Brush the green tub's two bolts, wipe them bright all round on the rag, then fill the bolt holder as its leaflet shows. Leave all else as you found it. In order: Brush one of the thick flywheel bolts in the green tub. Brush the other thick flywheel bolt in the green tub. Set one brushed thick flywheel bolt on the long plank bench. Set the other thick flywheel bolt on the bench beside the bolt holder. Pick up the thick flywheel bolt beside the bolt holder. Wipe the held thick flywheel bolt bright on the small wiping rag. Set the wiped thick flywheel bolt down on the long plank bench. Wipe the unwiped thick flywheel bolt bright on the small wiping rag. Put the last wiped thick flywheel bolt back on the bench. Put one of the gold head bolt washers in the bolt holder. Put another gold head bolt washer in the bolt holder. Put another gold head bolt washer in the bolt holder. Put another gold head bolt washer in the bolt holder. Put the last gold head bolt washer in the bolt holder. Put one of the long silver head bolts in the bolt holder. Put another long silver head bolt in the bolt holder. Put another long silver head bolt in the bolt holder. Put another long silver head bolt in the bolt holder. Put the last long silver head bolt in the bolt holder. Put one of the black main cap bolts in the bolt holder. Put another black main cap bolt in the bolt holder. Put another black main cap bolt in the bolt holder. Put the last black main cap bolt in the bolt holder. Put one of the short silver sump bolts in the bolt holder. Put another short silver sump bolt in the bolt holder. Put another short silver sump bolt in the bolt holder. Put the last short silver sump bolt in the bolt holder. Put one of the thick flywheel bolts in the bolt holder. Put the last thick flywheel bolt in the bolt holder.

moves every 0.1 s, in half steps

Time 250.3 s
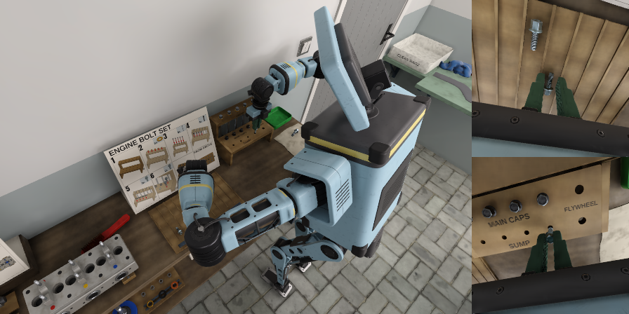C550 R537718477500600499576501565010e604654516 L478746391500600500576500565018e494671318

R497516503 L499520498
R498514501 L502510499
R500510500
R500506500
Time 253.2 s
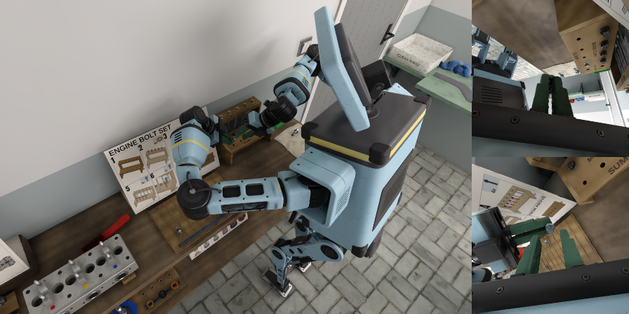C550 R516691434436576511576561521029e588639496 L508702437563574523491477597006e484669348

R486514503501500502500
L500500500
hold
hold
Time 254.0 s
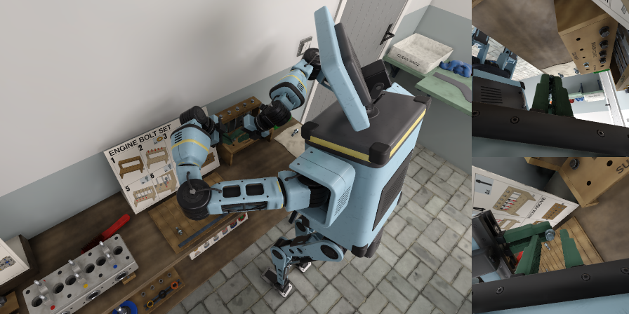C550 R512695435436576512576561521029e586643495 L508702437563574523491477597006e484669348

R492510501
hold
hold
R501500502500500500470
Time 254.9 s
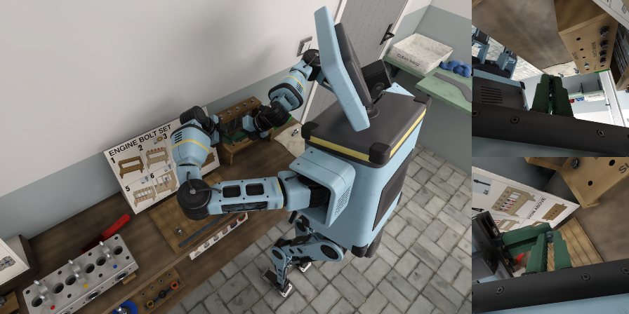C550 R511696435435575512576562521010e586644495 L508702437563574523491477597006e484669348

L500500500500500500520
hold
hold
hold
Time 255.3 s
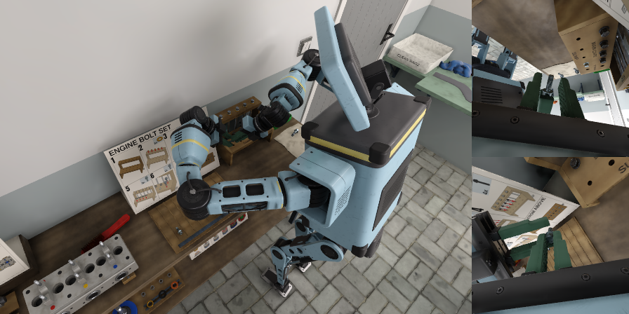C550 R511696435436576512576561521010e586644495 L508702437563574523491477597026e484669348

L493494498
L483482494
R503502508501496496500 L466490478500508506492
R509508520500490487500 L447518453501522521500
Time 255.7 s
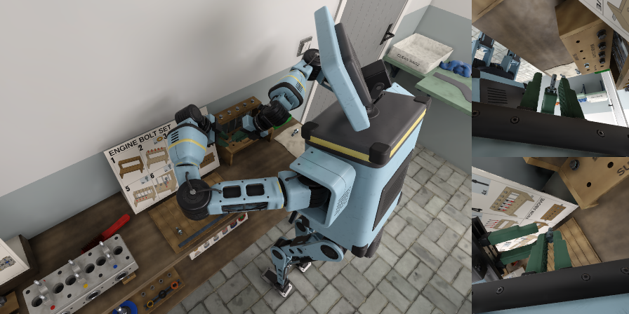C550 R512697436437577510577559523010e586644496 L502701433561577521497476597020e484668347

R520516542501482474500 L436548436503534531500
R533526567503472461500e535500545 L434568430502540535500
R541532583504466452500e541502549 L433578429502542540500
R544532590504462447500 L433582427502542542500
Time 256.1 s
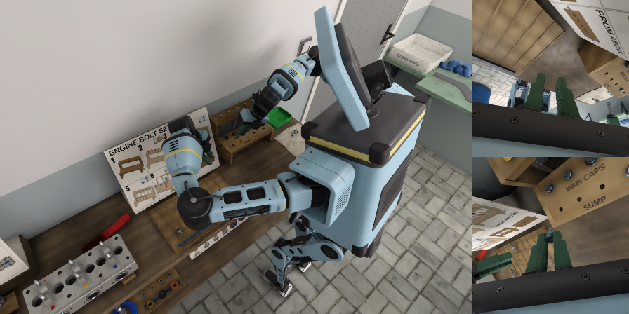C550 R519703452462593502584534542010e593645505 L487715418541591507532478592018e485669341

R546530590503462445500 L435582426504544541500e513500453
R546528590503462445500 L433580427504544539500
R537528572503468456500 L432576431504542539500
R524532542503482473500 L436574436503540537500
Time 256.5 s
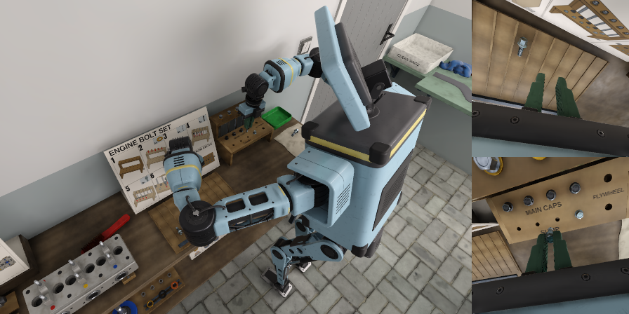C550 R527709469496600498577504563010e597648509 L473733402514599500565491575018e488670330

R512526521502492489500 L447558447503534533500
L465540462502522523500
R501502502502498499500 L482522479500512513500
L493508494
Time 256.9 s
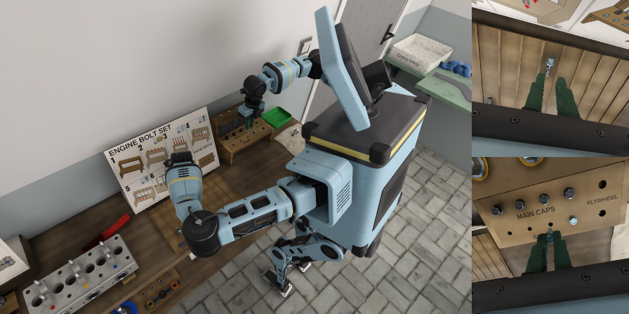C550 R529711470500600499576501565010e596650509 L466740394500600500577500564018e491670323

hold
hold
L500500500
R501506497 L498504501
R502518495 L496512499
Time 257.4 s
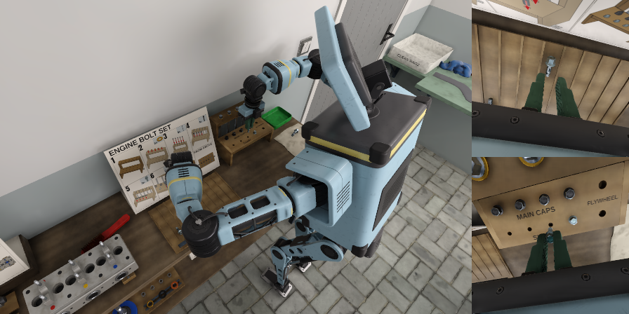C550 R529712470499600499576501565010e596650509 L466741394500600500576500565018e491671323

R502528495502502499500 L494522500
R502530495 L492530501
R499526498 L494528500
R499520503 L498522501
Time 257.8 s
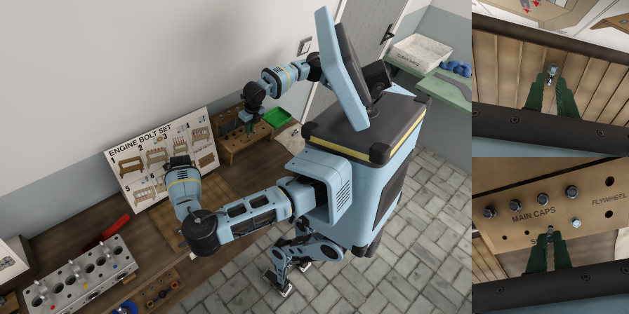C550 R529718469500600500576500565010e595654508 L464746394500600500576500565018e491673325

R499516504 L500514500
R501512502
R500506500
hold
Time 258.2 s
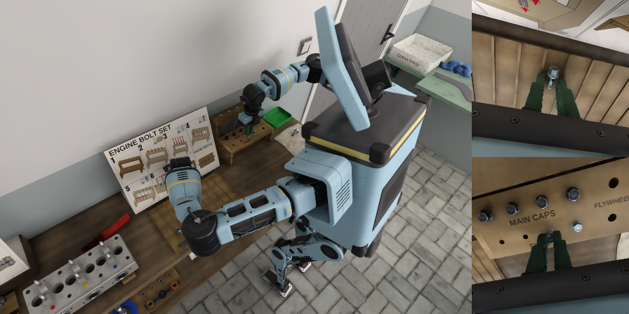C550 R529721470500600500576500565010e595655508 L464748394500600500576500565018e491673325

hold
R500510500 L500500500500500500482
R500518500e497502499
R500522500
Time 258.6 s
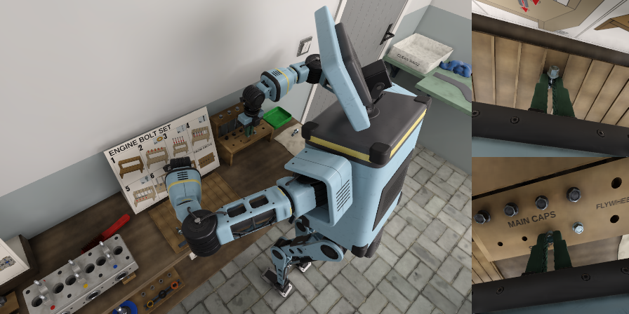C550 R529723470500600500576500565010e595656508 L464748394500600500576500565007e491673325

R500518500
hold
R500504500500500500513 L500498500
L500484500
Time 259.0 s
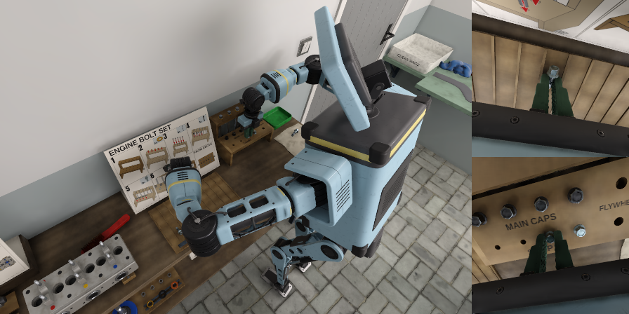C550 R529725470500600500576500565020e595657508 L464748394500600500576500565006e491673325

R499498498 L503464503503502501500
R499482498 L520444518510510498500e503474484
R496466495496496499506 L541432536520522497500
R484448478481486505500 L564436558530534495500
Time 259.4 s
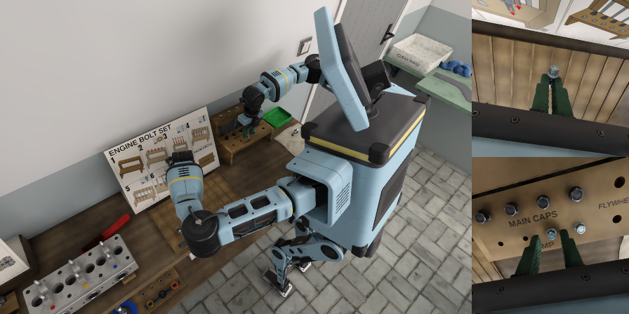C550 R528721469500600499576501565029e595655508 L469737399501600508582495558006e491669322

R470436460463478509500 L582446572538544494500
R464434447453472511500 L590450578542548493500
R460434442449468512500 L592448577543548495500
R459436440447466513500 L592448577543548495500
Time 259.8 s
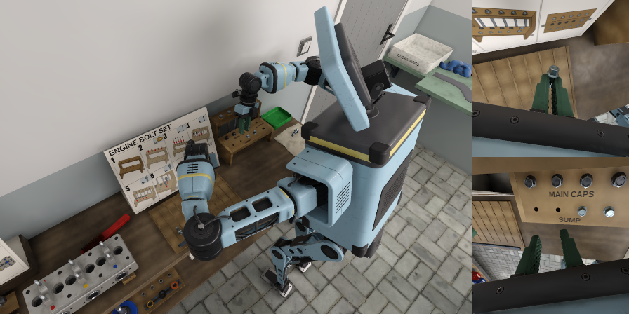C550 R521707458496594466560529575029e594659508 L488725415512593535595479522006e492668320

R461438440448468515500e476526475 L594448576542548493500
R467460440455474512500 L591450573542548493500
R475484443467480508500 L582452568540544494500e489508528
R485510454482488504500 L563464549530532495500
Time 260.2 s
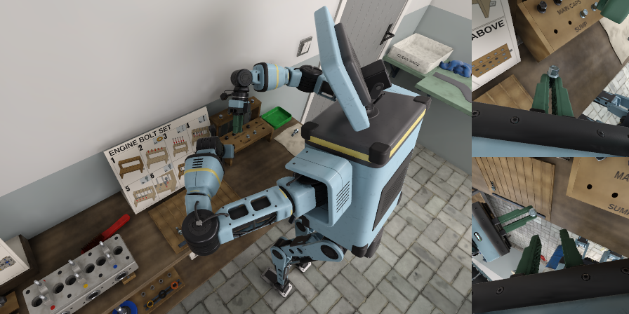C550 R514698446499577437541558570029e589665501 L507714431532578554595475481006e490670325

R495520470 L540476532518520498500
R501516485 L521490516510510498500
R501506496
hold
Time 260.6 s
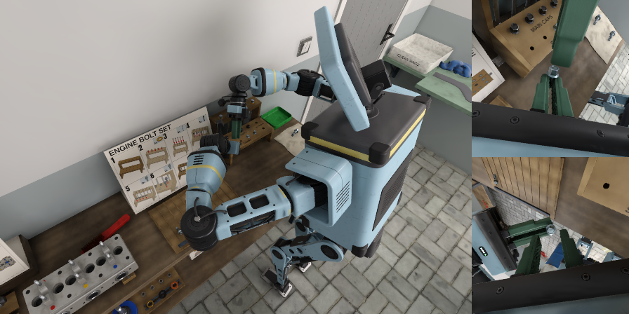C550 R513701441499576435539560570029e587668499 L513711436538573557592476469006e489671327

hold
hold
hold
R501510491
R500520483
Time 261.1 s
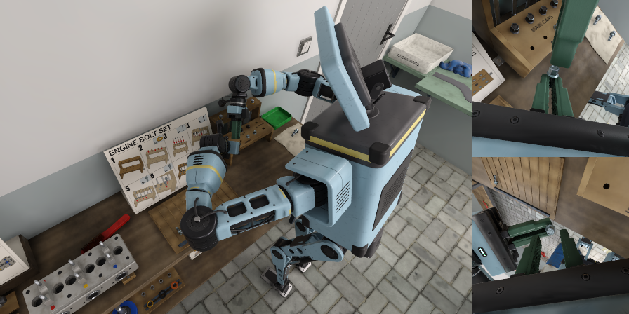C550 R513702441499576435539560570029e587668499 L513711436538573557592476470006e489671327

R499524481
R499518485
R499510492
hold
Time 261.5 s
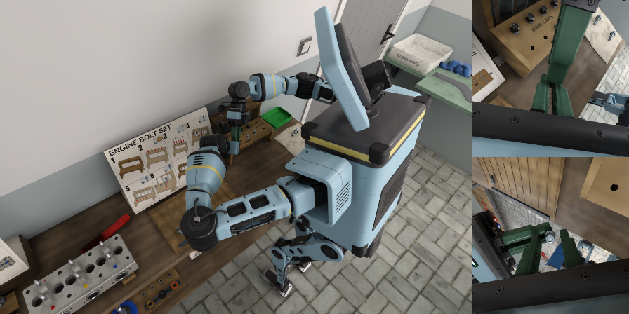C550 R513705438499576435539560570029e587670498 L512711436538573557592476470006e489671327

hold
R500500500498500501470
hold
R500500500500500500500
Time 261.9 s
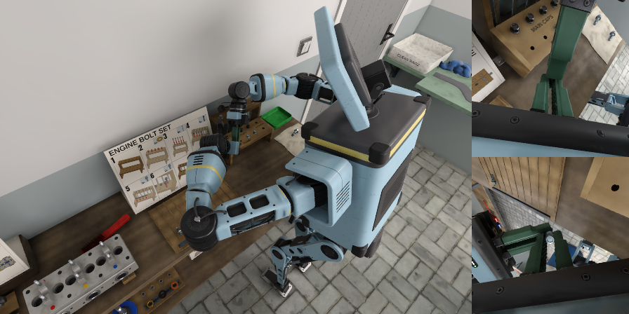C550 R513706438499576435539561569011e587671498 L513711436538573557592476470006e489671327

hold
hold
hold
L500500500500500500520
hold
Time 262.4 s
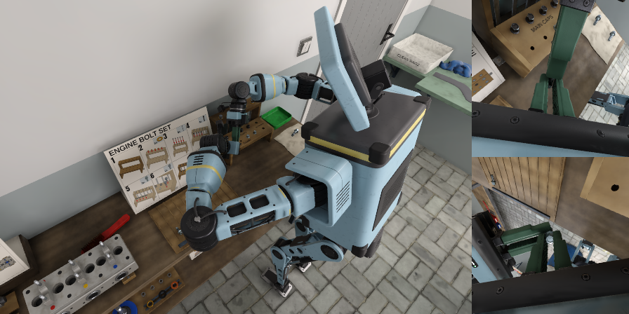C550 R513706438499576435539560570010e587671498 L512711436538573557592476470016e489671327

hold
hold
L496494495
L491484486
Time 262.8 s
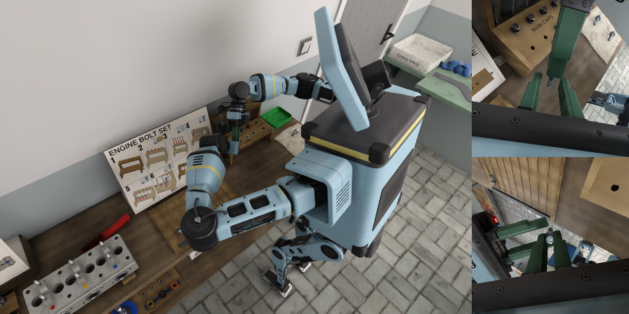C550 R513706438499576435539560570010e587671498 L512710435538573557592476470026e489671326

R501500504504502499500 L478484468494494500492
R505502513512508498500 L459498440485486501500
R509504531523516494500 L446516422480478503500
R512508549537524491500 L440534411474470503500
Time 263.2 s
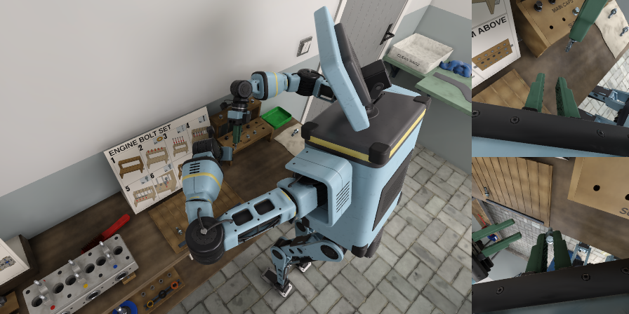C550 R514706442496584445547550573010e588668500 L502711421529580553596475485018e494667317

R514508563547530489500e508434516 L437544408472468504500
R516508567553532487500 L435548409472468504500
R518506568552532485500 L436548406470466505500
R520506565550532486500 L438548406469466503500
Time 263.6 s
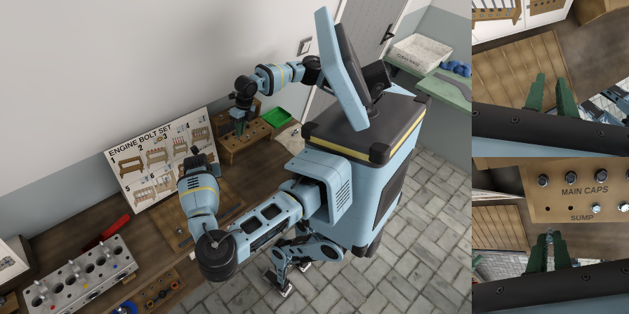C550 R518708457497598482568515571010e589654502 L488722400515591540596477515018e501662306

R515508554541526489500 L436546406469466503500
R510518533525516493500 L436546406470468505500
R504520516512508498500 L436546406470468505500
L438546406470466505500
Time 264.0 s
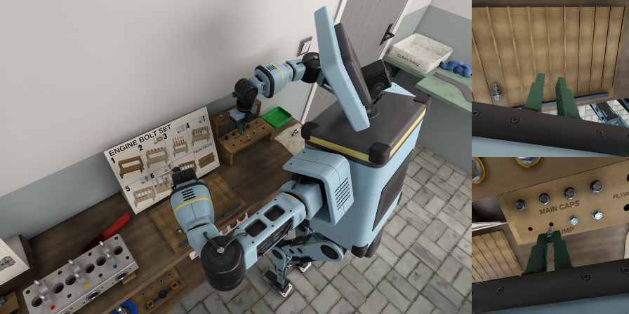C550 R520711463499600499576501565010e588650500 L474732379505598521589486543018e505660301

L441542409472468504500
L444540412474470503500
L454534425477474502500
R500500500 L469524450484482502500
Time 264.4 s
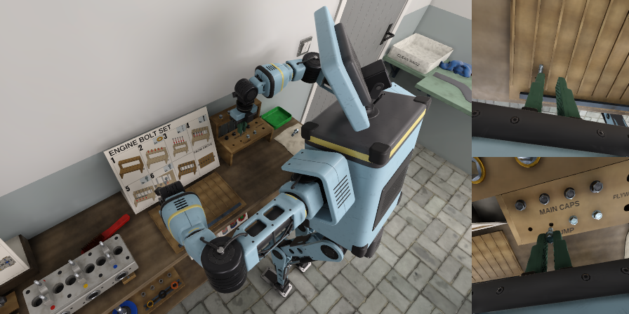C550 R520711463499600499576501565010e588650500 L463740361501600503578497563018e506660300

L482512475491490503500
L493504492
hold
hold
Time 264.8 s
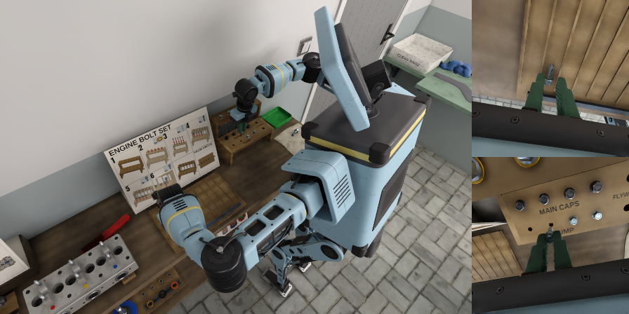C550 R520711463499600499576501565010e588650500 L462741359499600500576500565018e505660300

R503514497 L497506503499500498500
R506526493499498498500 L494514507
R504530494 L496526506
R501528497 L497530503500502500500
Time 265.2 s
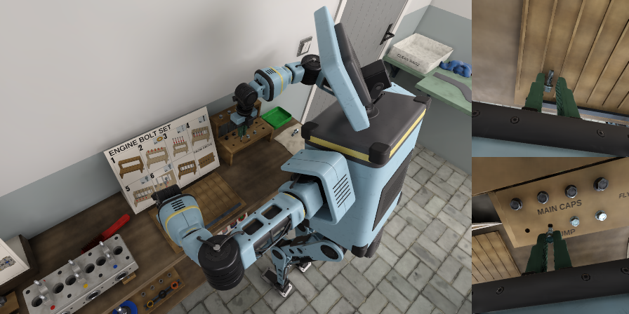C550 R521717462500600498576501565010e588652500 L461745360500600500576500565018e504662302

R500524500e497506497 L500526500
R499518503 L502520499
R499512503
R501512502
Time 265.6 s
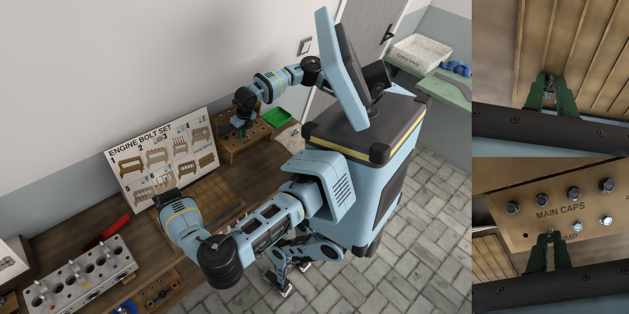C550 R521720462500600499576501565010e588654500 L461748360500600500577500564018e503663303

hold
hold
hold
R500508500 L500500500500500500482
R500518500
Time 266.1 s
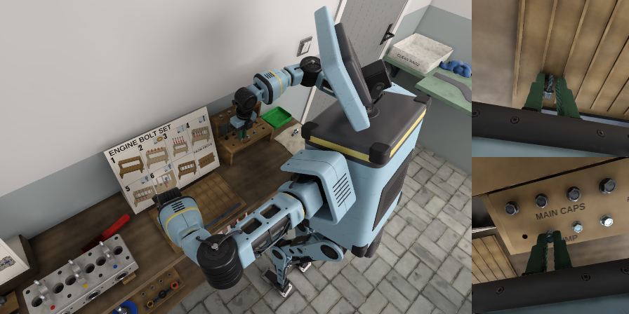C550 R521721463500600499576501565010e588655500 L461748360500600500577500564013e503663303

R500522500
R500518500
R500510500
R500504500502500499513 L500498500
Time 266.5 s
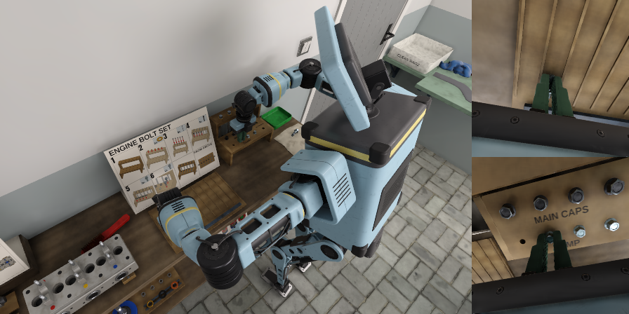C550 R521725463500600499576501565010e588657500 L461748360500600500577500564006e503663303

L500484500
R499500498 L504466505499498498500
R499484498 L522450524498486490500
R501472491497502503506 L541446547498474482500
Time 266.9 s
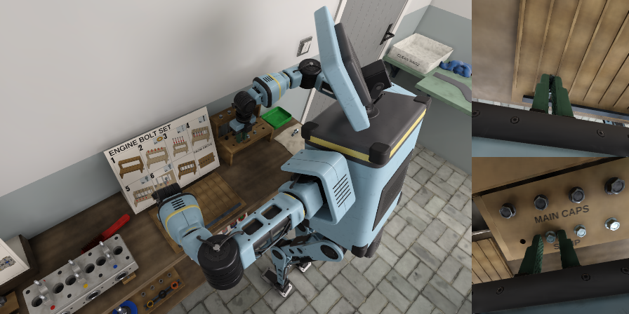C550 R521724462500600499576500565023e587656500 L463741362503600500574498568006e503662302

R502462465493508515500 L560458570496462472500
R504458437487514528500 L575474588494452466500e464524547
R504458413484518538500e520474520 L581482594494448462500e464522552
R506464400482522543500 L582480596494448462500
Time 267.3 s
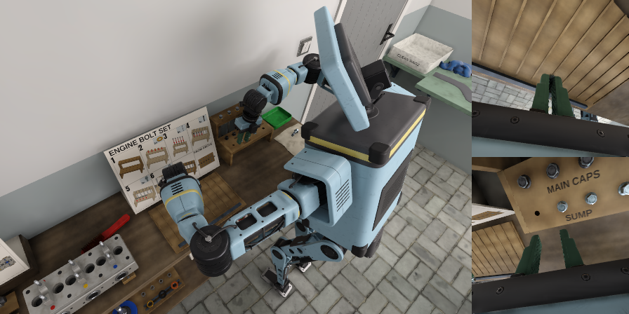C550 R521716450481598492580520557029e591652504 L478734380526596501545487588006e497666311

R508466393480522545500 L582480596494448462500
R505472396480520544500 L581482598496446461500
R494488415483516536500 L577480600497446463500
R484512438487512524500 L577478600495446463500
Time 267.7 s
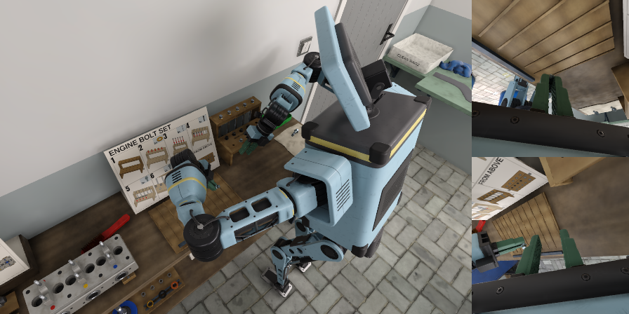C550 R522710428450585484575552541029e590652502 L496730402549586513502483599006e492671322

R479526467491506512500 L574478597495448463500e486516537
R481526488498502505500 L569480590498452465500
R490516497 L551486569499464475500
Re499496498 L530492542498476484500
